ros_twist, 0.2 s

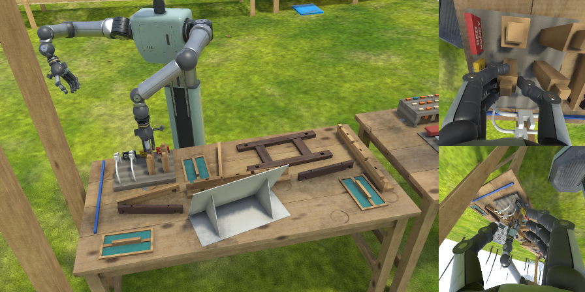R 448 -399 380, 28 50 -82, -96 7 -29, 49, tips 0 -34 145, 23 33 146, 0 33 146, -23 33 146. L 553 54 124, 0 0 -100, 91 42 0, 26, tips 0 15 143, 23 -12 145, 0 -29 148, -23 -12 144. Base. Camera 1938 865 1251, -77 -24 -59, -26 96 -6

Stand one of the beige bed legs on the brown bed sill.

right_twist: {linear: {x: 0.000, y: 0.000, z: 0.000}, angular: {x: 0.00, y: 0.00, z: 0.00}}
right_gripper: {position: 0.050}
right_thumb: {thumb_x: 0.000, thumb_y: 0.000, thumb_z: 0.000}
right_index: {index_x: 0.000, index_y: 0.000, index_z: 0.000}
right_middle: {middle_x: 0.000, middle_y: 0.000, middle_z: 0.000}
right_ring: {ring_x: 0.000, ring_y: 0.000, ring_z: 0.000}
left_twist: {linear: {x: 0.001, y: -0.002, z: 0.021}, angular: {x: 0.00, y: 0.00, z: 0.00}}
left_gripper: {position: 0.012}
left_thumb: {thumb_x: 0.000, thumb_y: 0.030, thumb_z: 0.013}
left_index: {index_x: 0.000, index_y: -0.012, index_z: 0.002}
left_middle: {middle_x: 0.000, middle_y: -0.015, middle_z: 0.006}
left_ring: {ring_x: 0.000, ring_y: -0.014, ring_z: 0.004}
cmd_vel: {linear: {x: 0.000, y: 0.000}, angular: {z: 0.00}}
